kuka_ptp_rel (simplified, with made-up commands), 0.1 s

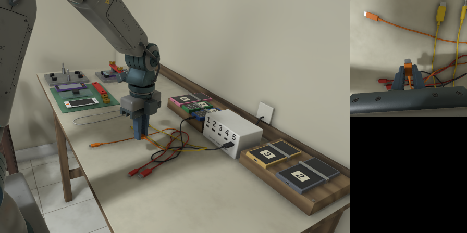R joints 13 15 29 119 -10 48 -81, 461 89 883, 1 0 -100, 97 22 1, 15. Torso joints 401. Base. Camera 92 -486 1278, 58 68 -44, 78 -62 8

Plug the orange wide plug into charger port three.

PTP_REL {A1 -0.60, A2 1.06, A3 -2.27, A4 -2.20, A5 0.78, A6 0.61, A7 7.72}
GRIP(0.0)
